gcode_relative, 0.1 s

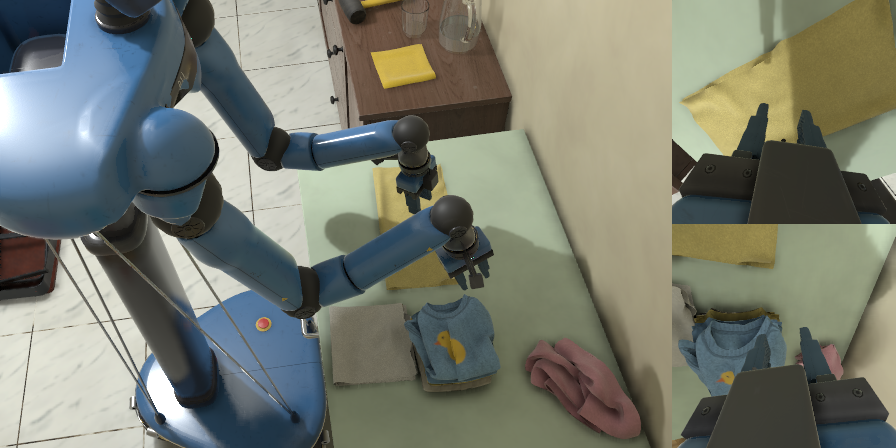R 571 -179 946, 27 0 -96, 93 27 26, 39. L 517 70 882, 13 -4 -99, -65 -76 -5, 39. Base. Camera 258 -890 2172, 4 58 -81, 99 -13 -5

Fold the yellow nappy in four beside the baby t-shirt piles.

T1 G91 G1 X-0.2 Y-2.9 Z0.8 A-1.1 B0.0 C4.1 S39.4
T2 G91 G1 X-5.3 Y-11.4 Z-2.6 A-0.1 B0.9 C2.6 S38.9
